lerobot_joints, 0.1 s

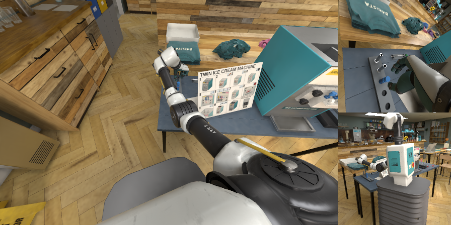R joints 57 -1 51 -34 -87 65, 664 -317 853, 0 0 -100, 39 -92 0, 33, tips 15 23 125, 24 71 125, 6 71 125, -10 40 66, -21 39 60. Torso joints 278. Base. Head -20 52. Camera 106 -29 1364, 51 -21 -84, -34 -94 3
{"j1.pos": 56.5, "j2.pos": -0.7, "j3.pos": 50.9, "j4.pos": -34.1, "j5.pos": -86.7, "j6.pos": 64.5, "grip.pos": 34, "thumb_x.pos": 14.7, "thumb_y.pos": 22.8, "thumb_z.pos": 124.8, "index_x.pos": 23.9, "index_y.pos": 70.6, "index_z.pos": 125.4, "middle_x.pos": 6.2, "middle_y.pos": 70.7, "middle_z.pos": 125.0, "ring_x.pos": -9.8, "ring_y.pos": 40.1, "ring_z.pos": 66.0, "little_x.pos": -21.1, "little_y.pos": 38.9, "little_z.pos": 59.5, "t1.pos": 278.1, "forward.pos": 0.0, "left.pos": 0.0, "turn_left.pos": 0.0, "pan.pos": -20.0, "tilt.pos": 51.7}

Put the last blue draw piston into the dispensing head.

{"j1.pos": 55.4, "j2.pos": -0.5, "j3.pos": 48.9, "j4.pos": -34.1, "j5.pos": -84.0, "j6.pos": 66.2, "grip.pos": 34, "thumb_x.pos": 14.8, "thumb_y.pos": 22.9, "thumb_z.pos": 124.8, "index_x.pos": 24.4, "index_y.pos": 71.2, "index_z.pos": 125.4, "middle_x.pos": 6.2, "middle_y.pos": 70.7, "middle_z.pos": 125.0, "ring_x.pos": -9.9, "ring_y.pos": 40.3, "ring_z.pos": 65.8, "little_x.pos": -20.8, "little_y.pos": 38.8, "little_z.pos": 59.6, "t1.pos": 278.1, "forward.pos": 0.0, "left.pos": -0.1, "turn_left.pos": 0.0, "pan.pos": -20.0, "tilt.pos": 51.7}
